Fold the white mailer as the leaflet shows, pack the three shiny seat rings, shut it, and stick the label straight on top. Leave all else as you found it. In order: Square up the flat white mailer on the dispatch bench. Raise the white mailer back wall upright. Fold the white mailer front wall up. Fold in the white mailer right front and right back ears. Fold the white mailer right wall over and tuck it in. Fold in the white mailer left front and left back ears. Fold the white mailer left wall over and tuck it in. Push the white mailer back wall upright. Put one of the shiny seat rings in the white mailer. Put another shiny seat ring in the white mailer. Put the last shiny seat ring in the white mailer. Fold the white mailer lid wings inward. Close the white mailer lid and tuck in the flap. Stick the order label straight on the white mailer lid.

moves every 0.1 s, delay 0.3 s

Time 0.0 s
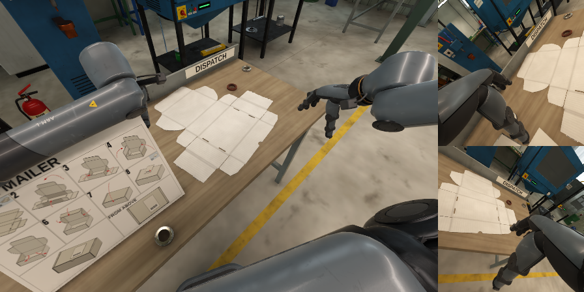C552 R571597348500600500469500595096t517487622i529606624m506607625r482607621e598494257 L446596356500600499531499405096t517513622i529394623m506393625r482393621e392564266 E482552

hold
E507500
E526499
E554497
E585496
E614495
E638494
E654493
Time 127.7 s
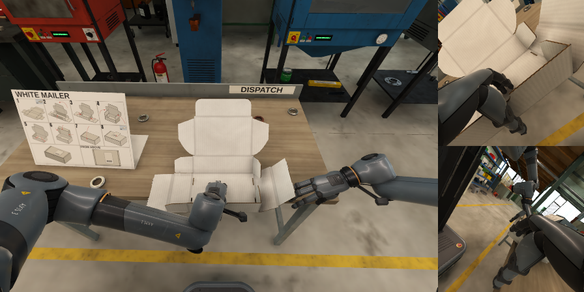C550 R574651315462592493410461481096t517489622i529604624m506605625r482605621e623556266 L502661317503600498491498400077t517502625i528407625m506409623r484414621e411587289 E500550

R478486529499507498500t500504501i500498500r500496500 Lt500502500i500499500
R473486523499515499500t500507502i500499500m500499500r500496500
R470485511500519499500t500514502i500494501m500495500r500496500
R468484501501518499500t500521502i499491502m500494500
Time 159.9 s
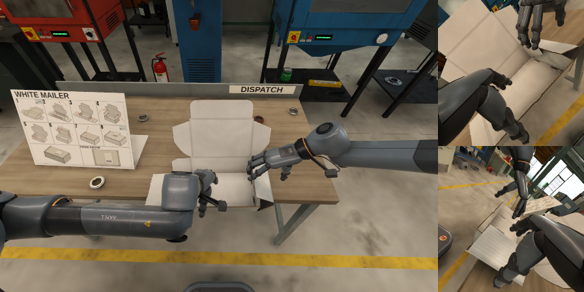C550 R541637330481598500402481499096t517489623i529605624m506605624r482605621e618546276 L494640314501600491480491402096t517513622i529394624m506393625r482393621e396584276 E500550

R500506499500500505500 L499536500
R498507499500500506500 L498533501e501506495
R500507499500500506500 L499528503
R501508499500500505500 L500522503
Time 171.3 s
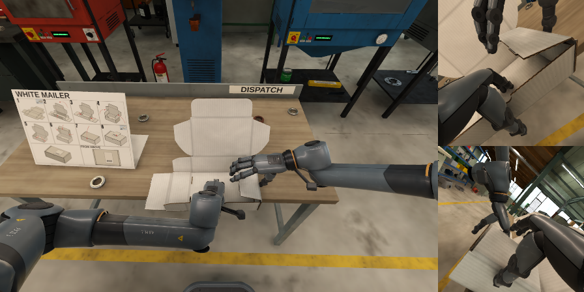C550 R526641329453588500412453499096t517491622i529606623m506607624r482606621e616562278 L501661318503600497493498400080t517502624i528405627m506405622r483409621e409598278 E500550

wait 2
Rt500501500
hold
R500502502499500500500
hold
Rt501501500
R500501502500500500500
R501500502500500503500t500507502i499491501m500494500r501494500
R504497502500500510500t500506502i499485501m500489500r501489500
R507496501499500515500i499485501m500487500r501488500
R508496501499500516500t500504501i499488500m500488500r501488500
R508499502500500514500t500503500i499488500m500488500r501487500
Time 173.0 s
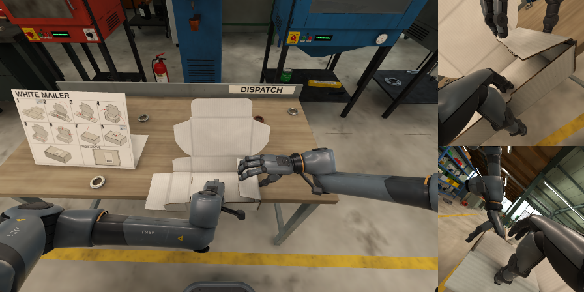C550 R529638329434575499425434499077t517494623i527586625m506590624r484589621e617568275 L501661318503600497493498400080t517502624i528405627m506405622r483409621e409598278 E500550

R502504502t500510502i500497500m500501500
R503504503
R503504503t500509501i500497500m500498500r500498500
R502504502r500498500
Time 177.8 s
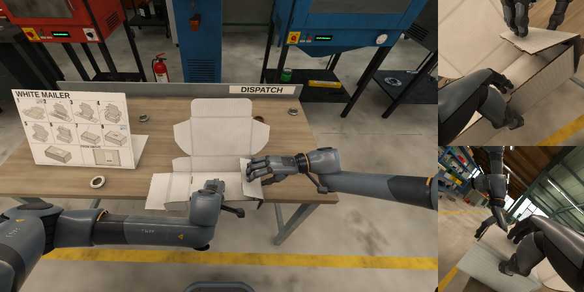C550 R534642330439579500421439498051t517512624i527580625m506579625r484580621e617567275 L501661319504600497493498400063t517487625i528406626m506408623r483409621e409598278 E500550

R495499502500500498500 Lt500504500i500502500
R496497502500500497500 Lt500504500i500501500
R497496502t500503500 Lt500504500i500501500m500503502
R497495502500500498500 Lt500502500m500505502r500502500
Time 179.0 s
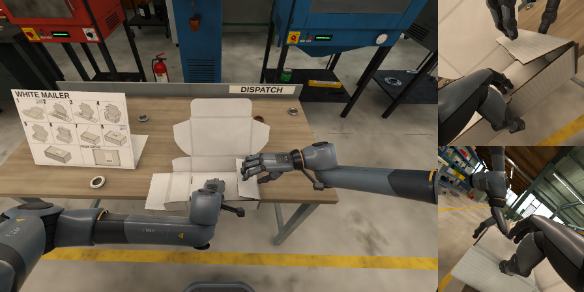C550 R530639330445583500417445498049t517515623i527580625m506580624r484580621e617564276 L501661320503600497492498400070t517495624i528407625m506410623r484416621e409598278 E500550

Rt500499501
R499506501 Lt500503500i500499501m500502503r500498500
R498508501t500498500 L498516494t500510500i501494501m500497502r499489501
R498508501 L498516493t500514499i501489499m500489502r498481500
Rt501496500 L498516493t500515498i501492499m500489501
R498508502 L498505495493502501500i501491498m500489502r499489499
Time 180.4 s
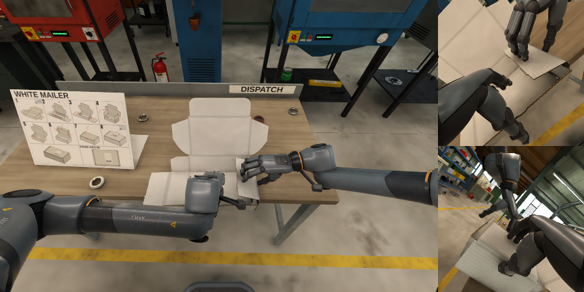C550 R530641330445583499417445498053t517511624i527580625m506581624r484580621e616565275 L499644318500600492488492401096t516512622i529398625m506395625r482396621e406591282 E500550

Rt499502500m500499501 L497463536502499500500i499511500m500512500r501512500
L499460532502499500500t500498498i499512500m500512500r501512500
Rt499502499m500498500 L500458531t500494499i499512500m500510500r500505500e507480516
L501457531501499500500t500492500i500505500m500505500r500505500e508478517
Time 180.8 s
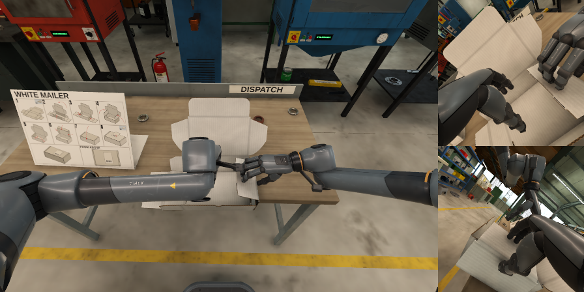C550 R530642329445583499417445498052t517512624i527580625m506581624r484580621e616565275 L496628337500600494492494401067t517496625i527411625m506413625r484414621e407582289 E500550

L500457531502499500500t500490500i500504500m500504500e509478516
L501458530t500499500i500501500m500501500
Rt500501500 L501459530t500494499i499506499m500504499
Rm500498500 L500466534501499500500t500499500i500501500m500501500
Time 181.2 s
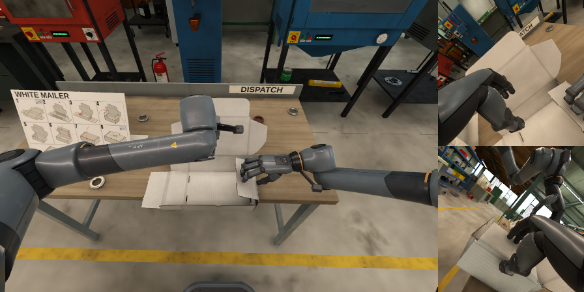C550 R530642329445583499417445498050t516514623i527580625m506580625r484580621e616566275 L496613349500600495493495400052t517491624i526423625m506423625r485422621e409575294 E500550

Rt501501500 L500477539t500495500
L500488544t500495500i500501500m500501500
L500497548t501486498i500506499m500503499
L500510537t500498500i500499500m500499500
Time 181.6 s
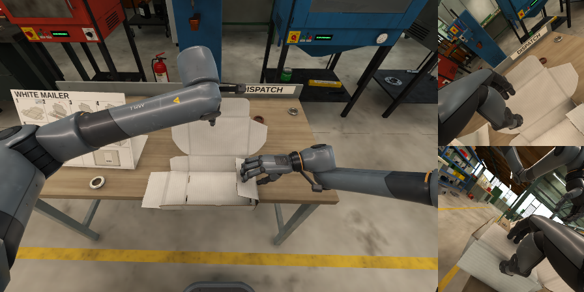C550 R530642330445583499417445498050t516514623i527580625m506580625r484580621e616566275 L496594366500600497494497400043t517485624i526427624m506426625r485424621e416566302 E500550

L500525517t500501500i500499500m500501500e505506500
L499529503t499499501i500503501m500504501r500505500e497510496
Rt500500501 L499523499t500496500i500504500m500505500
L499513498i500505500m500505500r500505500
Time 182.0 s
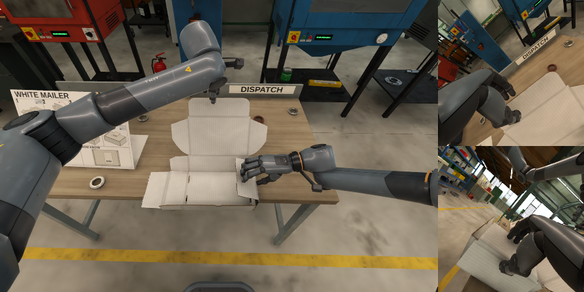C550 R530642329445583499417445498050t517514623i527580625m506580625r484580621e616565275 L497594381500600497494497400031t517476623i526429624m506427624r485424621e423564305 E500550

L500505496t500495500i499506500m500506500r500505500
L501500494501500500500t500496500r500505500
Rm500500499 L500499493t500496500i500505500m500505500r500505500
L499499493501500500500t500496500i499506500m500506500r500505500
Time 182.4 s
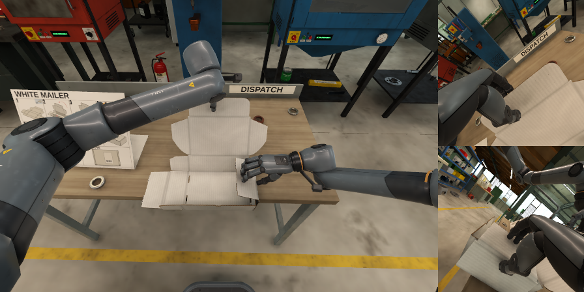C550 R530641330445583499417445499050t517513624i527580625m506579625r484580621e617565275 L497603382500600497494497400028t517476624i526431625m506431625r485429621e422567304 E500550

R499500500t500500499 L499499495t500496500i499506500m500506500r500505500
Rm500501500 L500498495502500499500t500496500i499506500m500506500r500505500
Rm500501501 L500497493503500499500t500496500i499507500m500506500r500505500
L500497489504500500500t500496500i499507500m500506500r500505500
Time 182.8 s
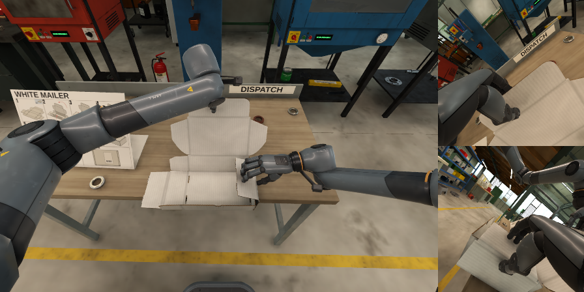C550 R530642329445583499417445499050t517513624i527580625m506579624r484580621e616565275 L496603379500600499494499400017t517471624i525437625m506437625r486435621e421568303 E500550

L500495485505500500500t500495500i499506499m500506499r500505500
L500495481506500500500t500495500r500505500
L500494477507500500500t500495498i500505498r501507500
L500494475508500499500t502485494i499510496m500504498r501509500e485503491
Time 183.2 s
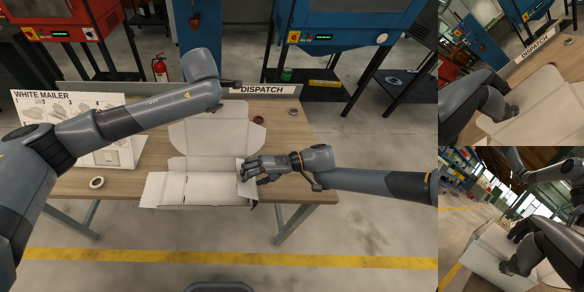C550 R530642329445583499417445499051t517513623i527580625m506580625r484580621e616565275 L497602376501600503494503400005t517467624i524445626m506445625r486441621e418569302 E500550

L500496474509500499500t503475489i499516493m500507496e486503491
L500497474509500500500t504473488i499516493m500508496r500505498
Rt500501501 L500497474509500500500i499516493r501507497
L501499476508500500500
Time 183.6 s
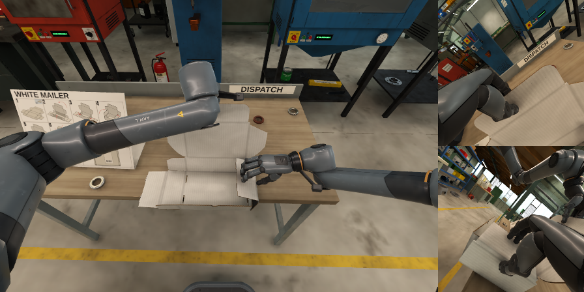C550 R530642329445583499417445499051t517513623i527580625m506580625r484580621e616565275 L497599368502599513494514401000t517464623i524448625m506448625r487448622e412571298 E500550

L501500480506500500500
L501501485505500500500
L501501489
L500501493502499500500
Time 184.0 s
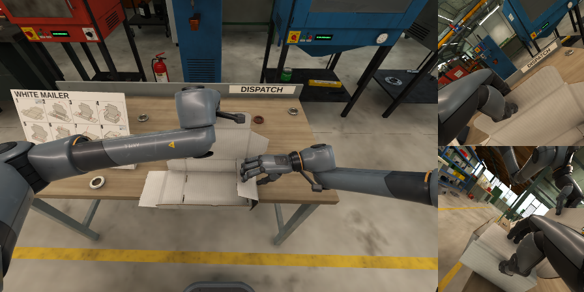C550 R530641330445583499417445499051t517513624i527580625m506580625r484580621e616565275 L497598357502596527494527404000t517463623i524449624m506449624r487449622e408573294 E500550

hold
hold
Rt500502499
R498502499500502498500
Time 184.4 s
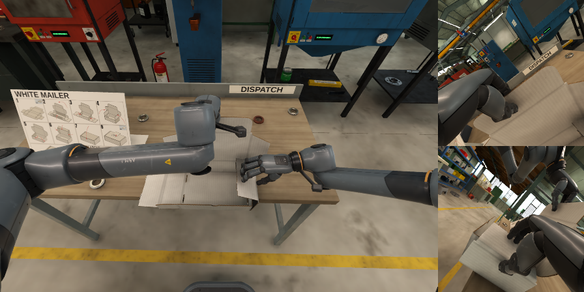C550 R530641330445583499417445499051t517513624i527580625m506580625r484580621e616565275 L497597352502595532494532405000t517463623i524449624m506449624r487450622e406575293 E500550

R495504498500504496500
R492504497500503494500 L501501500r501507496
R491503497499501492500
R490502497499500490500
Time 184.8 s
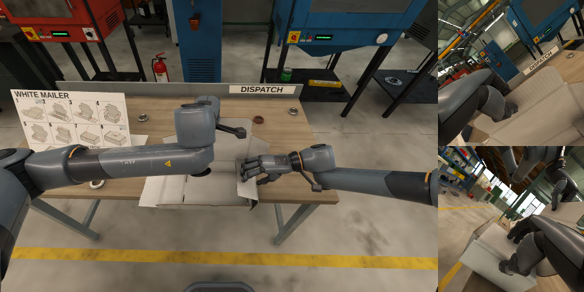C550 R529642329446584500416446499050t517514624i527580625m506580625r484580621e617565275 L497597352502595532495532406000t516463623i524449624m506449624r487449622e406575293 E500550

R490502497500500489500
R490502498500500488500t501500500
R492502500500500489500
R494502500500500491500 L500502497
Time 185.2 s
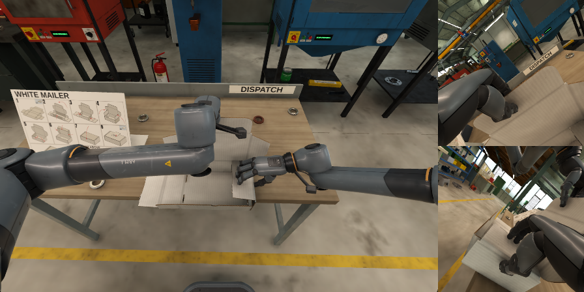C550 R526644328456590501410456502050t517514623i527580625m506580625r484580621e616563277 L497597352502595532495532406000t516463623i524449624m506449624r487450622e406575293 E500550

R496502500500500492500 L500502494
R497501500500500494500 L500502491
R498501500500500495500 L501502490e498500499
Rt500503501 L501502490e498500499
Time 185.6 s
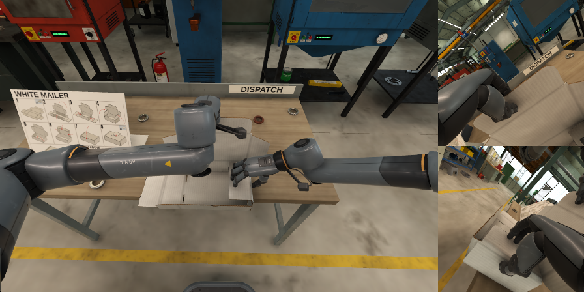C550 R523645328471596501404471502051t517513623i527580625m506580625r484580621e614557282 L497598352502595532495532406000t516463623i524449624m506449624r487450622e406575292 E500550

L501502491e498500499
L500502493t505474489i499514494m500506497
Rt500504500 L500501495
L500501497
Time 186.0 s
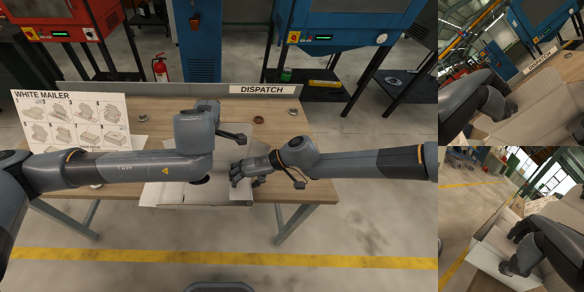C550 R523645328478598501402478502052t517512623i527580625m506580625r484580621e612554285 L497598348502595533495533406000t516463623i524449624m506449624r487450622e406575292 E500550

Rt500505500
hold
hold
R500503500500500497500t500504500i500498500m500499500r500496500 L500502497
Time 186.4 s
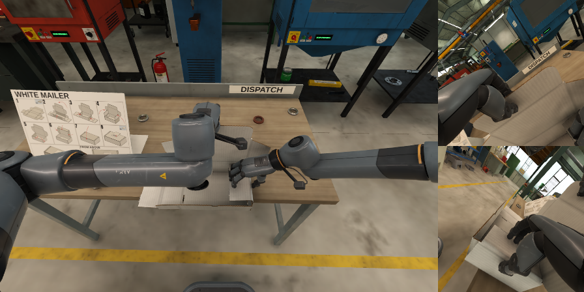C550 R523645328478598501402478502052t517512624i527580625m506580625r484580621e612554285 L497598345502595533495533406000t517463623i524449625m506449624r487450621e405575291 E500550

R500506501499499494500t501508499i500495499m500497499r501494500 L500502494
R499509501499499491500t501515498i499491499m500495499 L500503492
R499510501500500489500t502523496i499488498m500493499 L500504492
R500512500500500489500t502524495i499489498m500493499 L501504492
R501514500500500489500t502524495i499489498 L501503493
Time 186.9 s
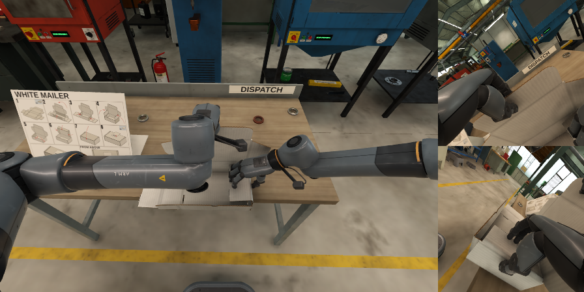C550 R523646328482598500402482501049t517514624i526578625m506580625r485577621e610552287 L496598344502595533495533406000t517463623i524449625m506449624r487450621e405576291 E500550

R503517500500500489500
R505520500499500489500t502517497i499493499m500497500
R508523500499500489500t501511498i500496500m500499500
R511526500500500488500t501506500i500499501m500501501
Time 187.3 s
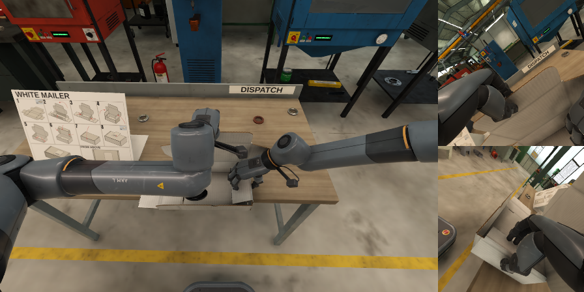C550 R524649328499600500400499501040t517519623i526574624m506576624r485574621e602544295 L496599341502594533495533406000t517463623i524449625m506449624r487450621e405577291 E500550

R513528500t501501500i500502501m500502501
R501502503499500500500 L502502504
hold
Rm500501502
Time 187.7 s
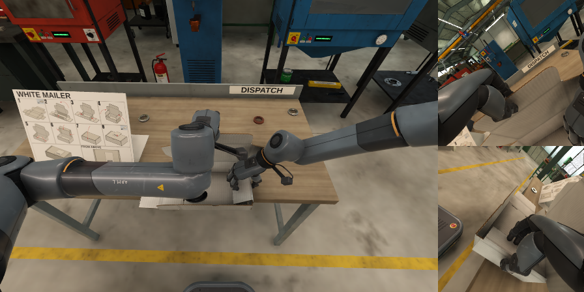C550 R524650329508600500400508501041t517518623i526574623m506576623r485574621e598540299 L497600341502594533495533406000t517463623i524449625m506449624r487450621e405577292 E500550

R501502501501500497500t500506499i500496500m500497501r500497500
hold
hold
R500502501 L500502501
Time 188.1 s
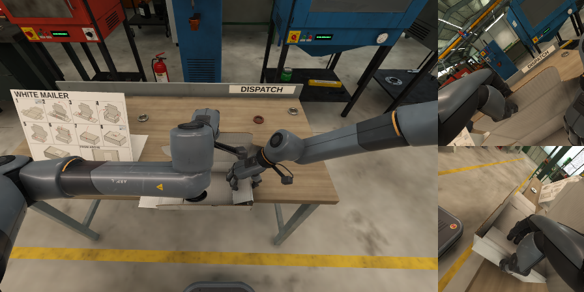C550 R523649328507600499400507501044t518517623i526576624m506578623r485574621e598540297 L496599340502594533495533406000t517463623i524450625m506450624r487450621e404577290 E500550

Ri500498500
R500501501 Li499513494m500505498r501507496
R501501501500500500500t500503500i500499500m500499500
R503502500500500501500t500501500i500499500m500499500
